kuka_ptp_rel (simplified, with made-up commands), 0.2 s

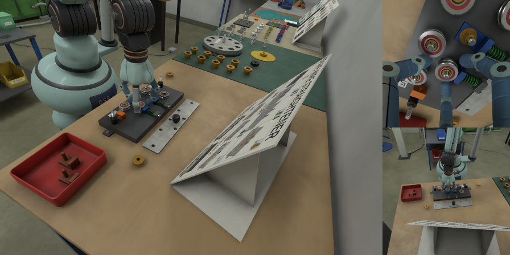R joints 18 5 128 5 38 -21, 319 -105 39, -1 0 -100, 100 1 -1, 45, tips 0 -31 147, 25 15 146, -27 16 147. Torso joints 224. Base. Camera 650 -495 423, -26 68 -68, 88 45 12

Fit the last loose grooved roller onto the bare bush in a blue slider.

PTP_REL {A1 0.01, A2 -0.15, A3 0.01, A4 0.00, A5 0.13, A6 -0.01}
GRIP(45.5)
SET_middle({middle_x 1.2, middle_y -0.4, middle_z 0.0})
